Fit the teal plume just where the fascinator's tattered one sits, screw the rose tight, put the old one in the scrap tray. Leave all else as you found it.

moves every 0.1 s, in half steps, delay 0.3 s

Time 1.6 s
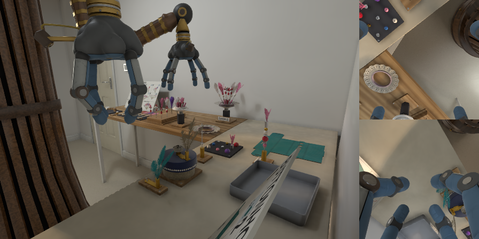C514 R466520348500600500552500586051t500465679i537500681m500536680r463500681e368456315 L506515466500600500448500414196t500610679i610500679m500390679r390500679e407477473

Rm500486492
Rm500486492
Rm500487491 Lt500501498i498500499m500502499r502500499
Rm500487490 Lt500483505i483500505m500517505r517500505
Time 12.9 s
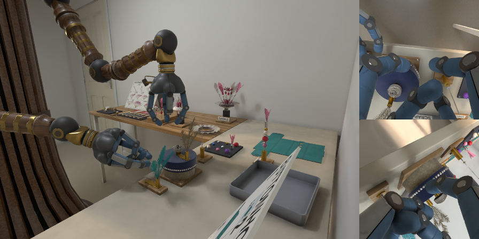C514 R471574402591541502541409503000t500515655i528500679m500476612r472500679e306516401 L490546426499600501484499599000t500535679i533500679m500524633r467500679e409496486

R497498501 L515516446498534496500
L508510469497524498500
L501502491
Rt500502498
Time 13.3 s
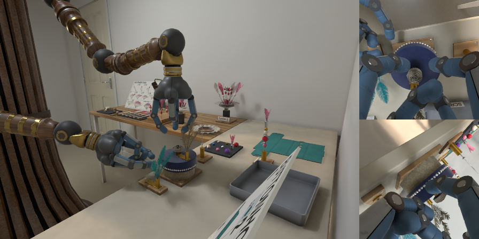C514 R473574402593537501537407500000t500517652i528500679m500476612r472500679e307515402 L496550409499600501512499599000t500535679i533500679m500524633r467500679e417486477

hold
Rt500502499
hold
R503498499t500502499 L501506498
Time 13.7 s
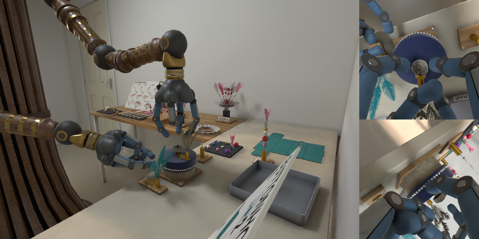C514 R473574403593537501537407501000t500517652i528500679m500476612r472500679e307516402 L497551405500600500522500597000t500535679i533500679m500524633r467500679e419483474

R519496500t500502500 L506522494501500498500
R529494499t500502500 L509530494
R525496502t500503498 L506528494
R516498501t500504495 L502522497
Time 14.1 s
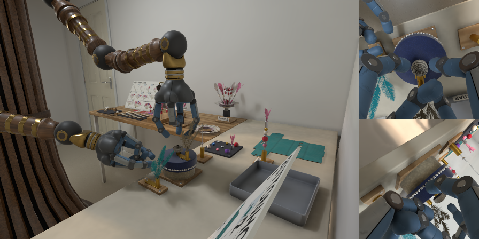C514 R473574403593537501537407500000t500516653i528500679m500476612r472500679e308515402 L497552404500600500522500598000t500535679i533500679m500524633r467500679e419483474

R511496502 L498520499
R509498501t500504495 L497518501
R509500501t500503496 L496518502
R510498499 L496516502
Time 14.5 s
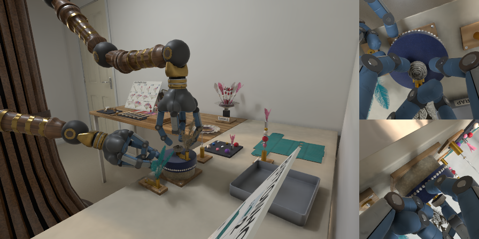C514 R479574403593537501537407500000t500516655i528500679m500476612r472500679e314514400 L499559403500600500522500598000t500535679i533500679m500524633r467500679e421480472

R510498499r501501501
Ri498501501 L500502500
R508500498500500500500t500502498i498502501
Rt500502499i497503502r502503502
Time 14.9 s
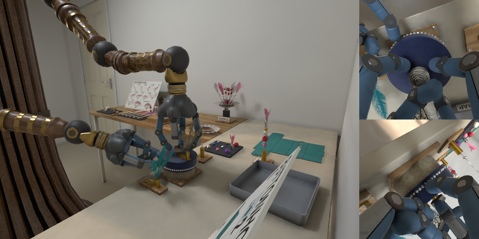C514 R480574403593537501537407500000t500517652i528499678m500476612r472499678e316513400 L499563403500600500522500598000t500535679i533500679m500524633r467500679e421480471

Ri497503501r502504501
R511498498
hold
L502500504
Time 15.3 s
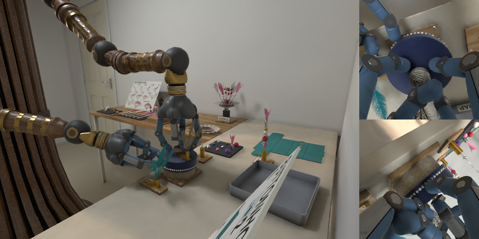C514 R480574403593538501538407500000t500517652i527500679m500476612r472499679e316513401 L499563403500600500522500598000t500535679i533500679m500524633r467500679e421480471

hold
hold
L501498503
hold
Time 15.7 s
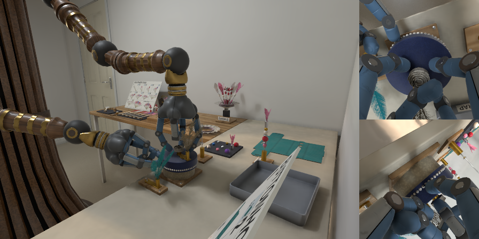C514 R480574403593538501538407500000t500516653i527501680m500476612r472500680e316514401 L499563403500600500522500598000t500535679i533500679m500524633r467500679e421479471

Li495500500r505500500
Li493500500r507500500
Li485500493r515500493
Li485500493r515500493
Li485500492r515500492
Lr514500492
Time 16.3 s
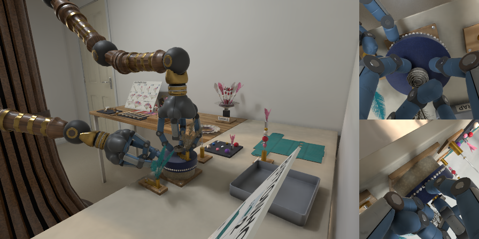C514 R480574403593538501538407500000t500516653i527501680m500476612r472500680e316514401 L499563403500600500522500598000t500535679i529500679m500524633r471500679e421479471

Li485500492
hold
hold
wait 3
L499496502
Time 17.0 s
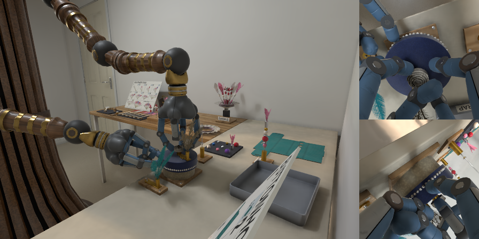C514 R480574403593538501538407500000t500516653i527501680m500476612r473500680e316514401 L499564403500600500522500598000t500535679i525500677m500524633r477500676e421479471

hold
L499496502
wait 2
L499494502500458500500
L499494502500416500500
L497496501500402500500
L497494501498402499500
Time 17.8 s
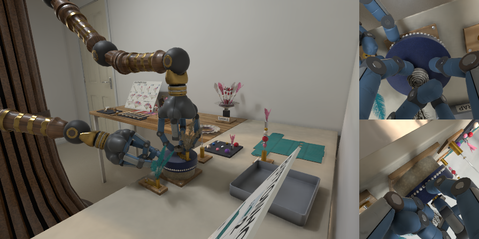C514 R480574403593538501538407500000t500516653i527501680m500476612r473500680e316514401 L499564403500600500522500598000t500535679i525500677m500524633r477500676e421480471

L499494502498402499500
L499496502500402500500
L500496500500402500500
L500494500500404500500
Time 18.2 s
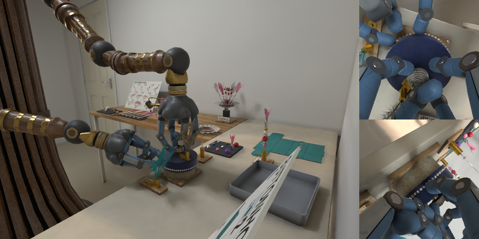C514 R480574403593538501538407500000t500516653i527501681m500476612r473500680e316514401 L499563403500600500454500589000t500535679i525501677m500524633r477500676e419480469

L499494502500416500500
L499496502500452500500
hold
hold
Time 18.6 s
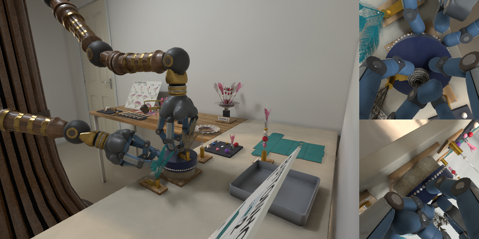C514 R480574403593538500538407500000t500516653i528501681m500476612r473500680e316514401 L499563403500600500405500532000t500535679i525501677m500524633r477500676e417480467

Li496500497r504500497
Li507500499r493500499
hold
Li507500499r493500499
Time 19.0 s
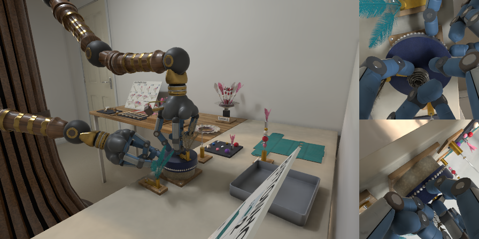C514 R480574403593538500538407500000t500516653i528501681m500476612r473500680e316514401 L499563403500600500401500512000t500535679i525501677m500524633r477500676e416480466

Li505500501r492500501
Li502499502r496500503
Li500499502r500500502
Li499499502r502500502
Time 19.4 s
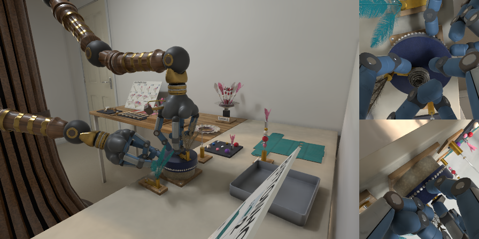C514 R480574403593538501538407500000t500517653i528501681m500476612r473500679e316514401 L499563403500600500401500512000t500535679i532501676m500524633r470500675e416480466

Li499500501
Lr500500502
Lr500500501
hold
hold
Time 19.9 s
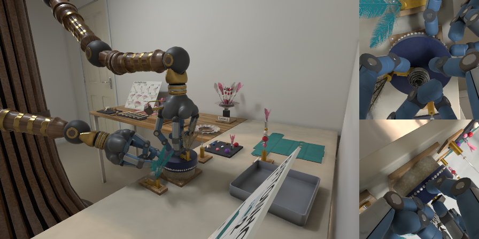C514 R480574403593538501538407500000t500516653i528501681m500476612r473500679e316514401 L499563403500600500401500512000t500535679i533500679m500524633r468500678e416480466

hold
hold
L499500502
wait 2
L501500503
hold
L499492502500504500500
L498480499500512500500
L498474499500520500500
L500474500500528500500
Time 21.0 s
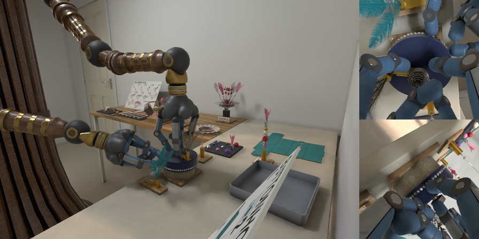C514 R480574403593538501538407500000t500517653i528501681m500476612r473500679e316514401 L499563403500600500401500512000t500535679i533500679m500524633r467500679e416480466

L499484502500526500500
L501492503500514500500
hold
hold
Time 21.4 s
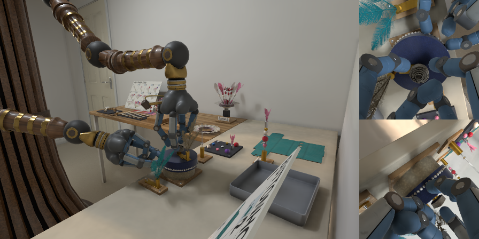C514 R480574403593538501538407500000t500516653i528501681m500476612r473500679e316514401 L499558403500600500404500527000t500535679i533500679m500524633r467500679e416481466

hold
Li493500500r507500500
hold
Li493500500r507500500
Li493500500r507500500
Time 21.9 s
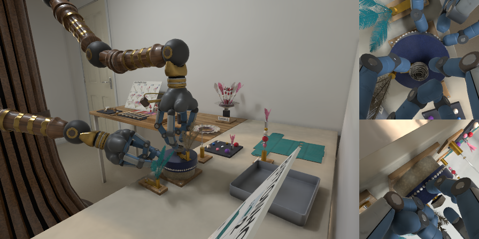C514 R480574403593538501538407500000t500516653i528501681m500476612r473500679e316514401 L499558403500600500405500532000t500535679i533500679m500524633r467500679e416481467

Li493500500r507500500
Li493500500r507500500
Li493500500r507500500
Li493500499r507500499
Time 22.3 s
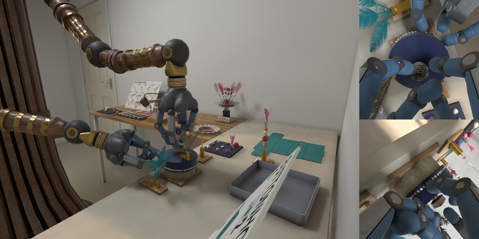C514 R480574403593538501538407500000t500516653i528501681m500476612r473500679e316514401 L499558403500600500405500532000t500535679i525500679m500524633r475500679e416481467

Li493500499r506500499
Li496500500
hold
hold
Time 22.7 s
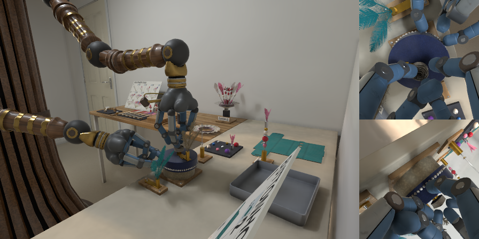C514 R480574403593538501538407500000t500516653i528501681m500476612r473500679e316514401 L499558403500600500405500532000t500535679i516500679m500524633r484500679e416481467

L499500502500542500500
L499500502500584500500
L501500503500596500500
L499500502500598500500
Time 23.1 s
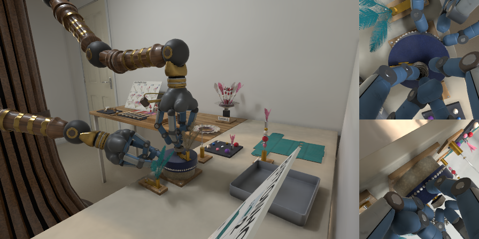C514 R480574403593538501538407500000t500516653i528501681m500476612r473500679e316514401 L499558403500600500405500532000t500535679i513500679m500524633r487500679e416481467

L499500502499598502500
L499500502499598502500
L502498501500598500500
L501498503500598500500
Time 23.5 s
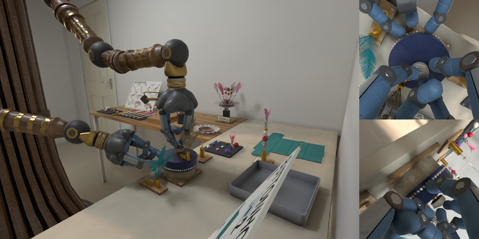C514 R480574403593538501538407500000t500517653i528501681m500476612r473500679e316514401 L499558403501600500449500586000t500535679i512500679m500524633r487500679e418481469

L499504502500582500500
L499514502500554500500
L499512502499502502500
L501508503499444502500
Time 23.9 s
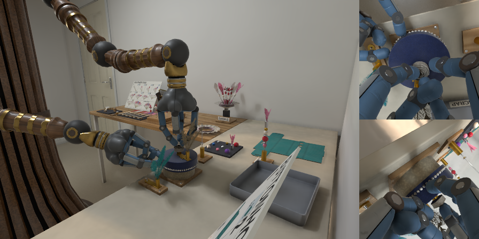C514 R480574403593538501538407500000t500516653i528501681m500476612r473500679e316514401 L499558403500600500523500597000t500535679i512500679m500524633r487500679e421480472

L499508502500410500500i499500500
L499508502501400498500r501501501
L498508503500400500500i498498500r502501501
L498508503500400500500i498496500
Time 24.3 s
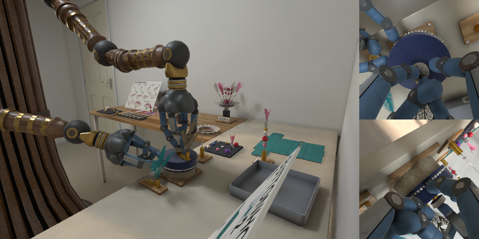C514 R480574403593538500538407500000t500516653i528501681m500476612r473500679e316513401 L499559403500600500526500597000t500535679i513501679m500524633r487499679e421479472

L498510503500398500500i498495499
L496510502500398500500i497494497r501501499
L496510502500400500500
L496510502499400502500i499502499r499499499
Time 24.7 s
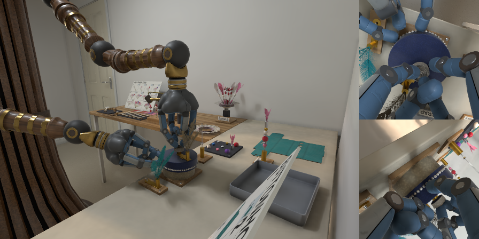C514 R480574403593538501538407500000t500517653i528501681m500476612r473500679e316513401 L499559403500600500453500588000t500535679i513501680m500524633r488500680e419480469

L496508502499400502500i499504500r498499499
L496504502500416500500i500507501
L496494502500442500500i501506502r500502499
L496492502500494500500i502505502r502504500
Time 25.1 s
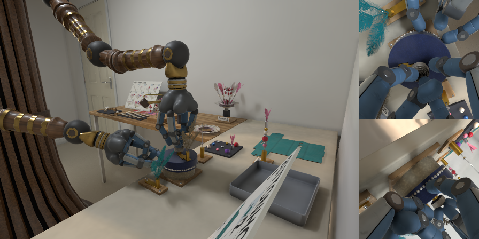C514 R480574403593538500538407500000t500516653i528501681m500476612r473500679e316513401 L499559403500600500405500531000t500535679i512498678m500524633r488500679e417480467

L499494502500554500500i501499500r502502500
L499498502500588500500i500496499r501500500
L501498503500598500500i499495499r501499500
L501498503500598500500e521492516
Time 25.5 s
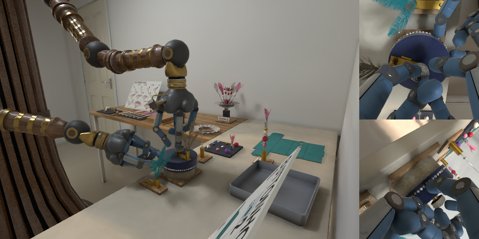C514 R480574403593538501538407500000t500516653i528501681m500476612r473500679e316514401 L499558403500600500400500494000t500535679i513505680m500524633r487500678e415481465

L501498503500598500500
L501500503499598502500
L499500502499598502500
L499498502500596500500
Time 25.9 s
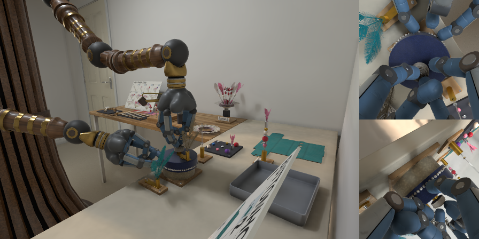C514 R480574403593538501538407500000t500517653i528501681m500476612r473500679e316513401 L499558403501600500421500561000t500535679i512500679m500524633r488500679e418481469

L499500502500596500500
L501500503500598500500
L499504502500582500500
L499512502500554500500
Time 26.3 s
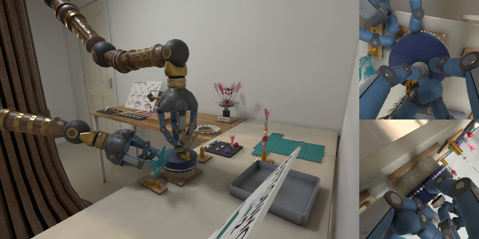C514 R480574403593538501538407500000t500516653i528501681m500476612r473500679e316513401 L499558403500600500485500599000t500535679i512500679m500524633r488500679e420480472

L499512502500502500500
L499508502500444500500
L499508502500410500500r500499501
L499508502500400500500
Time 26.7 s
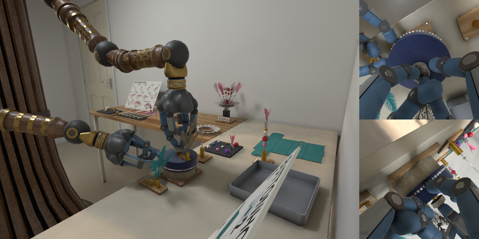C514 R480574403593538501538407500000t500516653i528501681m500476612r473500679e316513401 L499559403500600500544500590000t500535679i512500679m500524633r488501679e422479473

L498508503500398500500i500499500r499500501
L498510503500400500500i499497500r499501501
L498510503500400500500i499496500r498502501
L496510502499398502500i498495499r498503500
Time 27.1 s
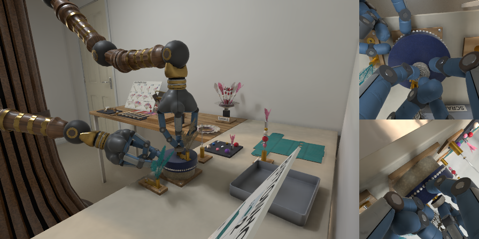C514 R480574403593538501538407500000t500516653i528501681m500476612r473500679e316513401 L499559403500600500489500599000t500535679i513501679m500524633r488499679e421480471

L496510502499400502500
L496510502500400500500i500501500r500499500
L496508502500400500500i500504500
L496504502500416500500i501505500r502497501
